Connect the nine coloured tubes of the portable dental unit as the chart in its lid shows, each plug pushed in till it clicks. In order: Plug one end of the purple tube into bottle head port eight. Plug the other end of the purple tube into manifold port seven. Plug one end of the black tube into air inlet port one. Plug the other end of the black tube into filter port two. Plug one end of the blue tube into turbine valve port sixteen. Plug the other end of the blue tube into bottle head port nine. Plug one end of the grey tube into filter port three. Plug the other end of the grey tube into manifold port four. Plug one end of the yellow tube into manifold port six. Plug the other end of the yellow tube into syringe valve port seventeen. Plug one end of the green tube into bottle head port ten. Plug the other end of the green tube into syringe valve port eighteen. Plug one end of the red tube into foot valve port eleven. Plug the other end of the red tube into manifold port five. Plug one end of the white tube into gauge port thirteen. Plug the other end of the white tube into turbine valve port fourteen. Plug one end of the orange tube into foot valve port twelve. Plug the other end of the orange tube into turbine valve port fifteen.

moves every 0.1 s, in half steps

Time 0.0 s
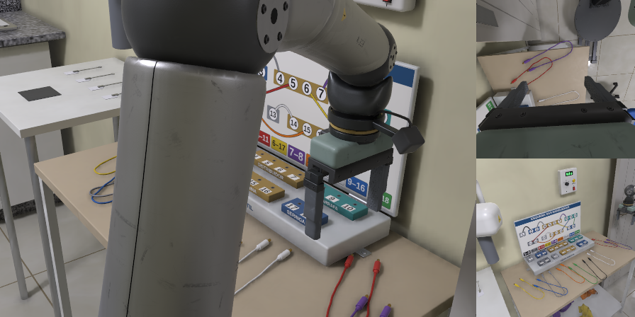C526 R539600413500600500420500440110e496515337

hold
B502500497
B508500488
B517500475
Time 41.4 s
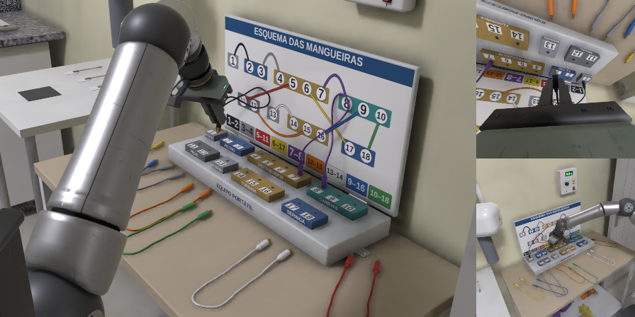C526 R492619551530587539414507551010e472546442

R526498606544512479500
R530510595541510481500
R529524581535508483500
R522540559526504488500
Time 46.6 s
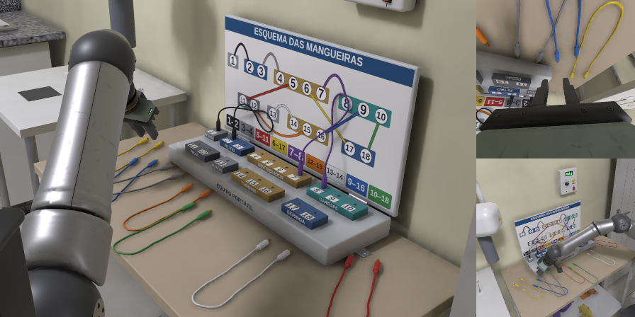C526 R448636567525582552410500543027e451558454

R494520502
hold
R500500500
hold
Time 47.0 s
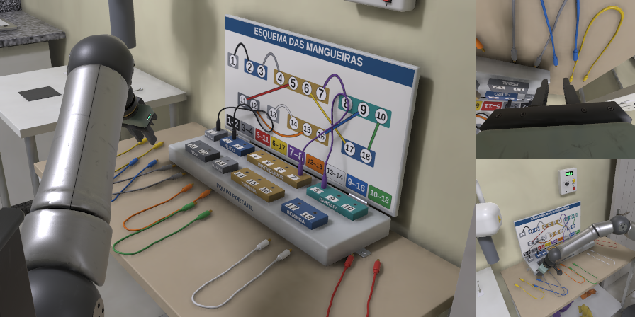C526 R447639568525582552410500543027e451559454

R500504500500500500495
R501512504
R502524509498498501500
R504538512
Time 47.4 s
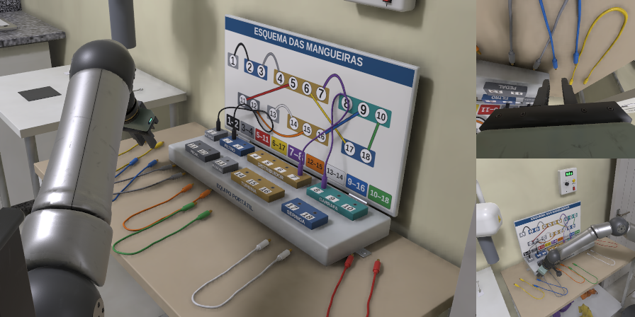C526 R447643569524582551410500543022e451562456

R505548514498498501500
R503554510
R503550508498500501500
R502540506
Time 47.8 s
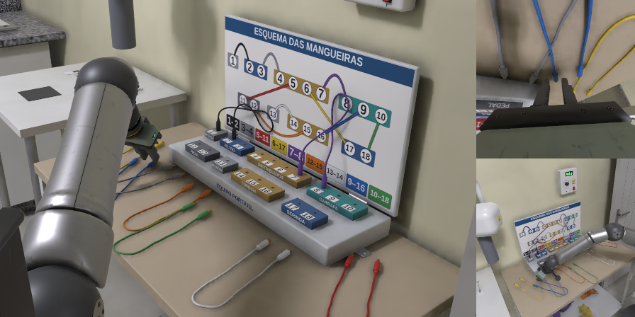C526 R448654571523583550409500542022e451569459

R502528503
R500514500
hold
hold
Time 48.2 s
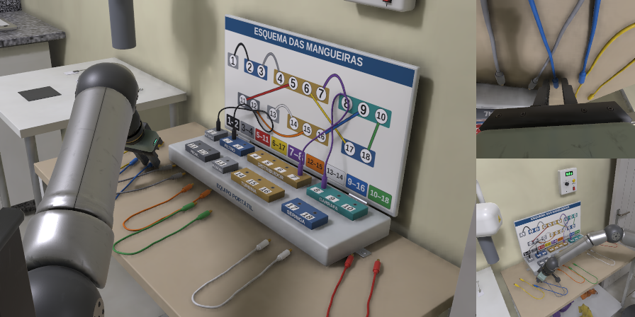C526 R448657571523583551409500542022e450572460

R500500500500500500477
hold
hold
hold
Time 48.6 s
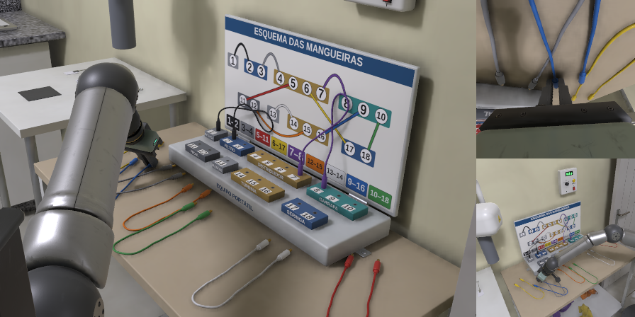C526 R448657571523583551409500542010e450572460

hold
hold
R500478500
R501456502
R501438502
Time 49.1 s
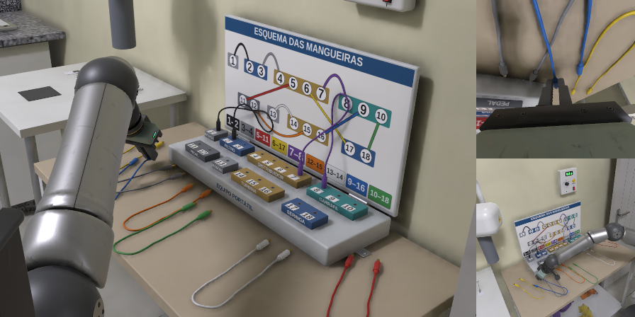C526 R448652571523583551409500542010e451569459

R501428502499498498500
R503410500498496494500
R504396502494492489500e506474488
R503386500490482480500e500480490
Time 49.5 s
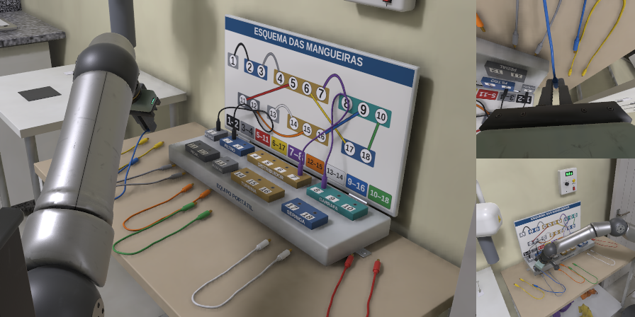C526 R449629572526583549407507537010e452563456

R505382496485476471500e487484490
R502382486483472468500
R502382473482470466500
R502394450479470466500
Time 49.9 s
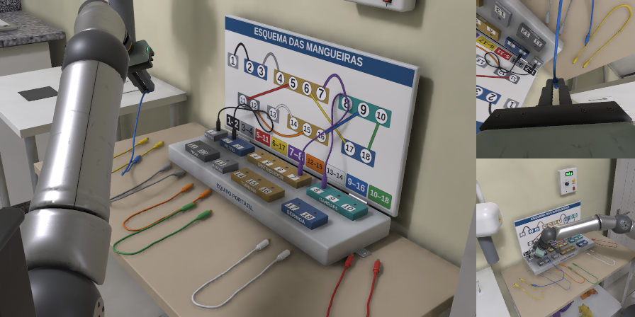C526 R449603567536582545407533513010e449557453

R498410428476470465500
R498436406474470467500
R497458388473472468500
R501482380474472470500e511418416
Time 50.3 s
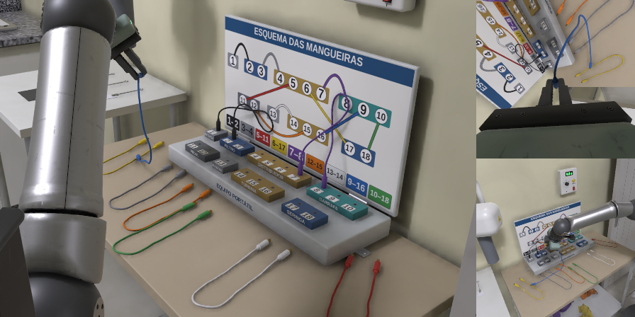C526 R449591549545580540417554487010e448539438

R507500378472472471500
R516514379470472470500
R521522380468472472500
R532530384466474473500
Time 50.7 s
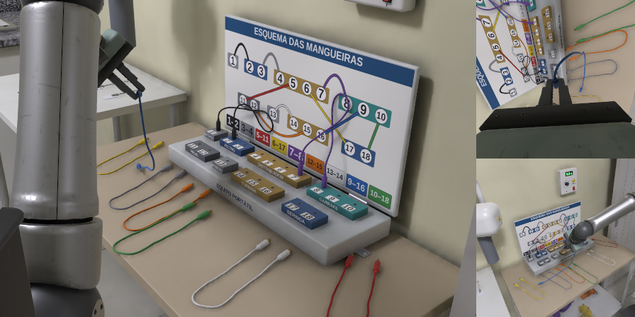C526 R452593522555576535437565458010e450524419

R543536389466474473500
R554542396465474474500
R565542404465476474500
R578544417463476475500
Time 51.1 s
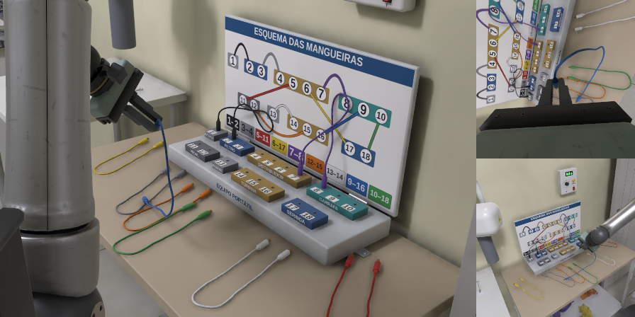C526 R466602497565571527465559428010e451518406

R589546432462476476500
R600546453462476476500
R607544478463478478500
R610538509461478479500
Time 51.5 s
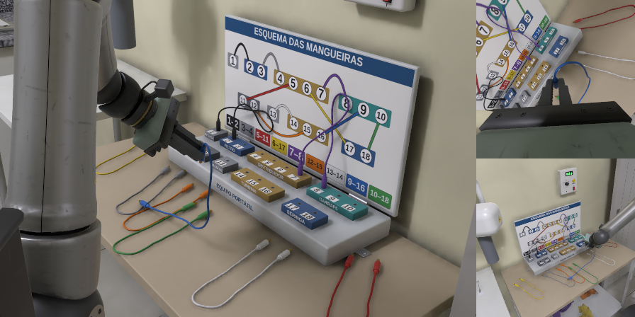C526 R486611488572566520486542410010e455518405

R606530537461478479500e545530561
R602526558460478480500
R595526571461480482500
R580528575469484486500
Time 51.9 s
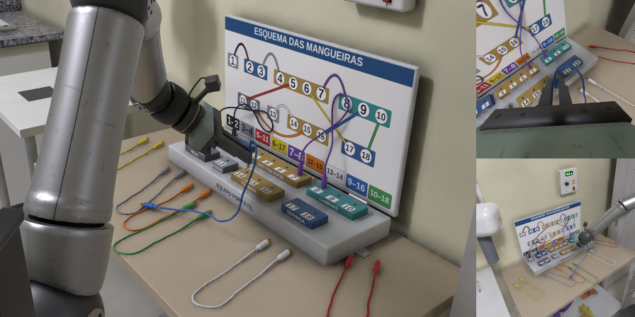C526 R510618502579560511507509401010e464526420

R568532572479488489500
R551536559487492493500
R537542548495496496500
R522544531499498498500
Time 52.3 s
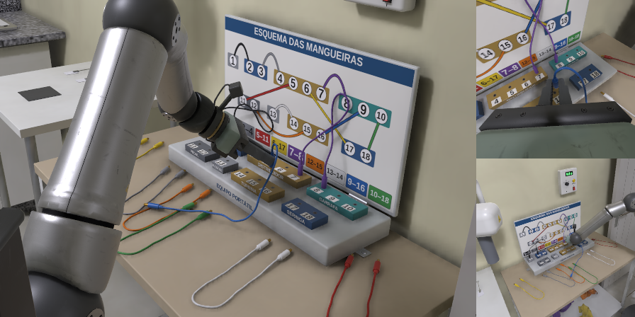C526 R521627513581558509512499401010e470538434

R509540515
R502522506
hold
R498500501
hold
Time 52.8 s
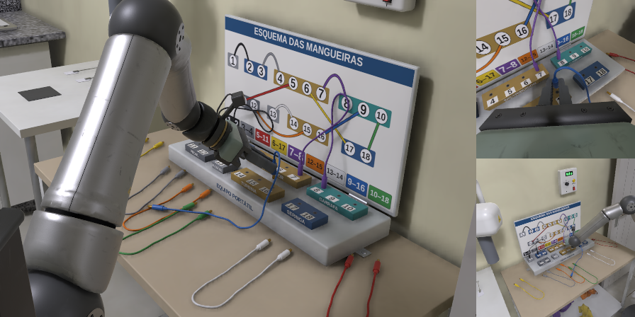C526 R522631515581557510512500401010e471541438

R500502500
R499510498
R499520498
R498522501
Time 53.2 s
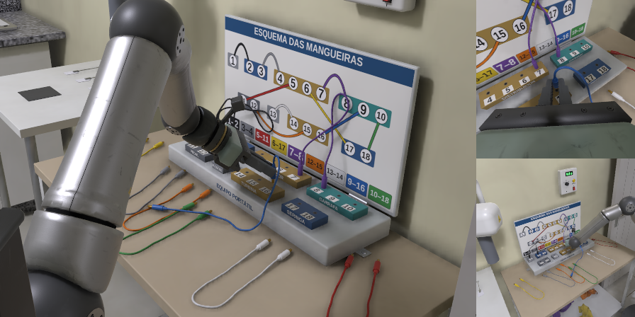C526 R522634515581557510512500401010e471542438

R498520501
R500518500
R502516499
R500514500
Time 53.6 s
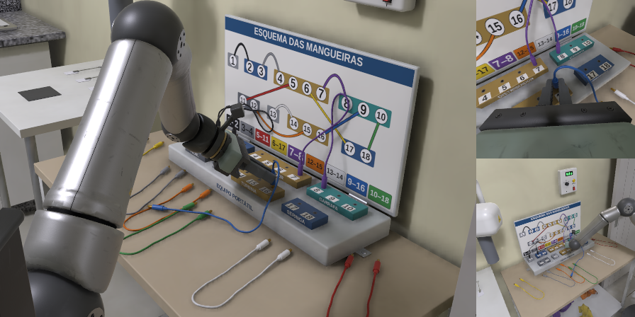C526 R522637514582557510512500401010e471544440

R500516500
R500518500
R500520500
R500522500
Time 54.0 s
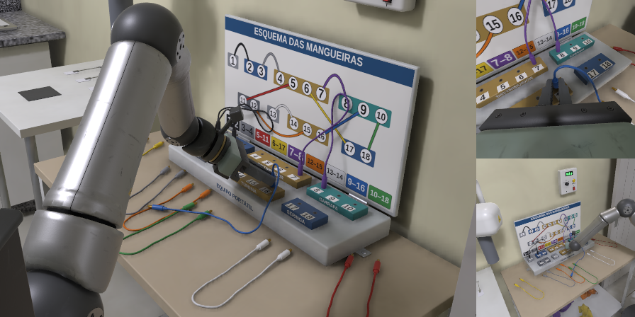C526 R522639514582556510512500401010e471545441

R500524500500500503500
hold
hold
R498510501
R498504501
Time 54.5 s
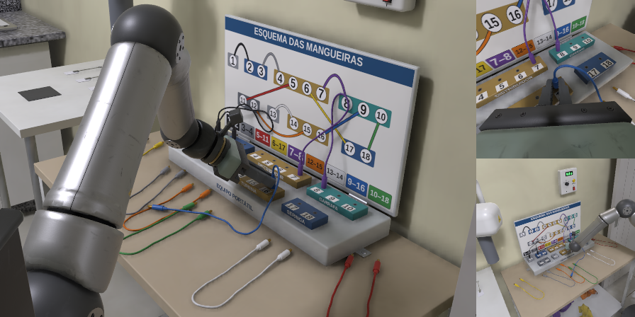C526 R522639514583556510512500401010e471546442

R500502500
hold
hold
R498502501500500500514
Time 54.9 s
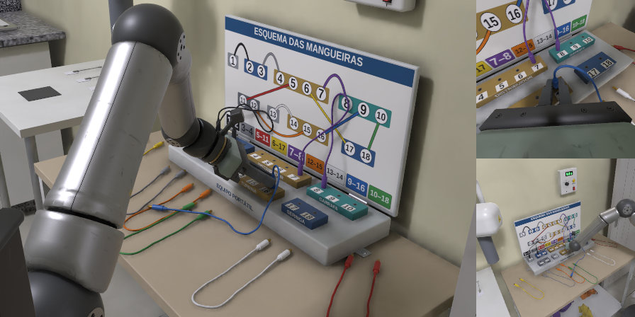C526 R522639514582557510512500401010e471545441

hold
hold
hold
R496492498501500502504
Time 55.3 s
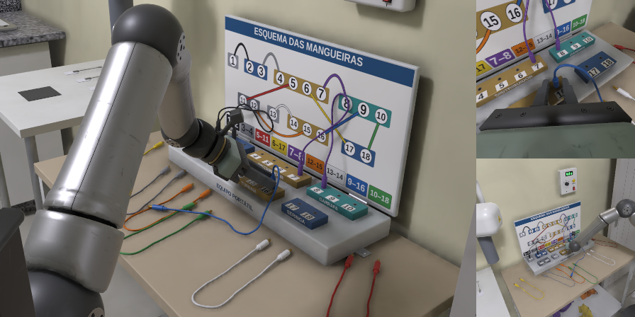C526 R522639515582557510512500401028e471546442

R486480498e501488489
R475470497
R465462497498500501500
R448458497505502516500
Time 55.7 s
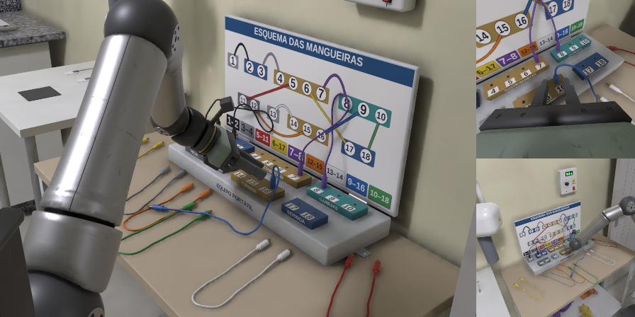C526 R515632514580559510512501401028e469542438

R431460495517506542500
R416470496523512563500
R403488499524518577500
R396502502520522585500
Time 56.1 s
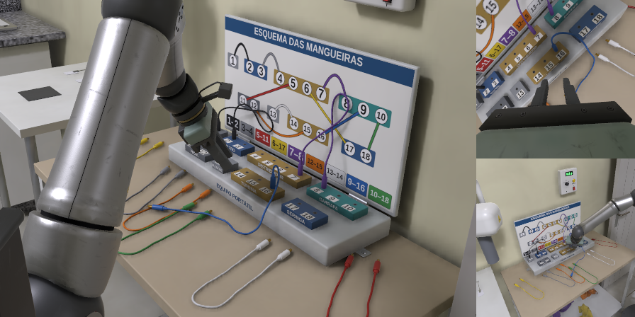C526 R495627513544588516495520402028e472532426

R396506502516524586500e562496465
R397512504510526585500
R398518502503526586500
R410524504500522578500
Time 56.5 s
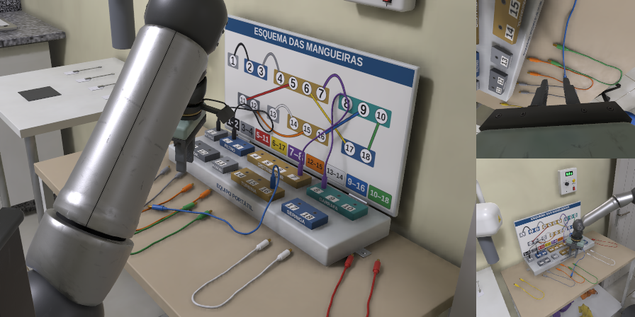C526 R475630513494598518468516407028e486534421

R427532503496518564500
R448536502496512544500
R468538502497506522500
R483530501
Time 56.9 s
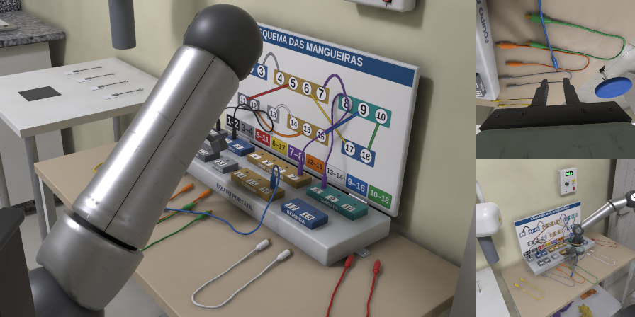C526 R462638514463591518456500410028e497542424

hold
hold
hold
hold
R497514502501498504495
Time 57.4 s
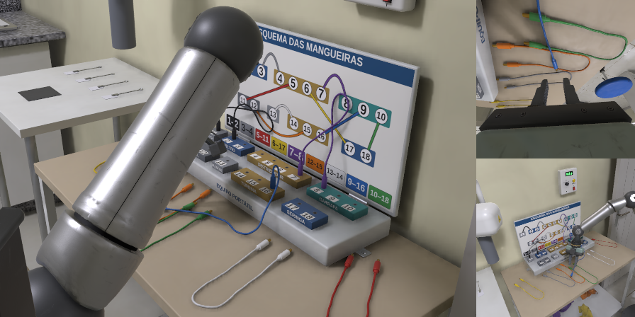C526 R462639514463591518456500410028e497543424

R495528504503494508500
R495540506505488514500
R489548506507482520500
R490554507508484517500
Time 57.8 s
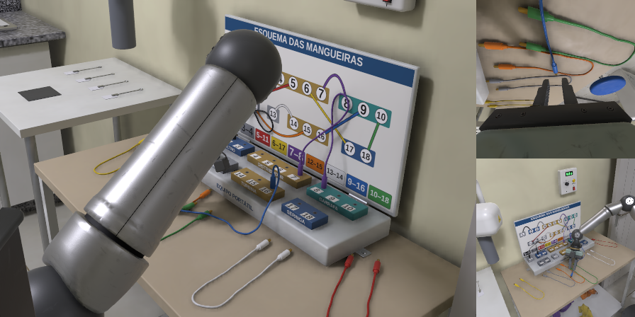C526 R460647515453586517465499406023e505553427

R494552505507490512500
R494542502503494508500
R498530501
R497514500
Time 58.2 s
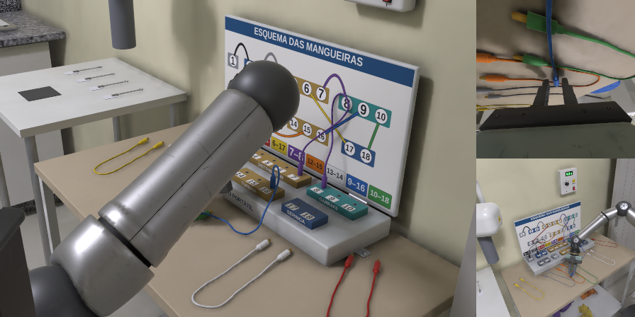C526 R459656516446583517469500405023e510562430

hold
R502502499
R502500499500500500477
R500500500
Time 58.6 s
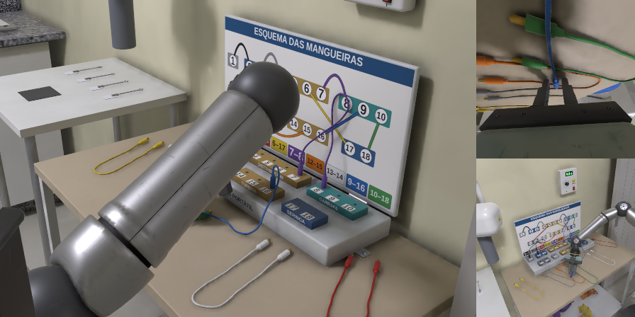C526 R459657516446583517469500405012e510562430

hold
hold
hold
hold
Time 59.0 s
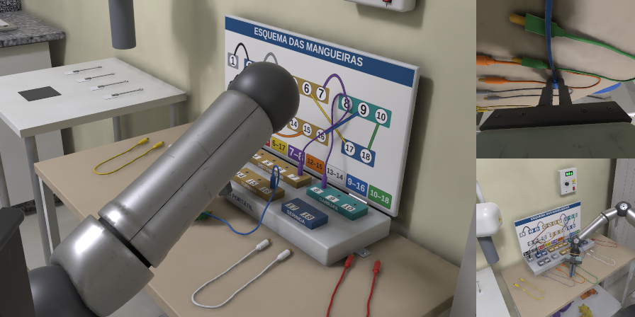C526 R459657516446583517469500405010e510562430

R502484499
R503464500
R507448500
R516440498502500499500
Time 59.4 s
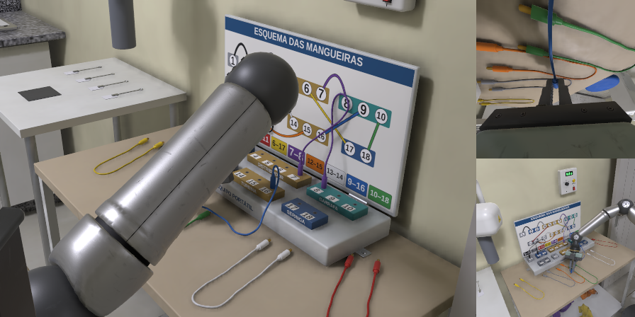C526 R461648516447583518469500405010e510558428

R530430497507498492500
R545424496512494483500
R565426493520486467500
R585432490527482454500
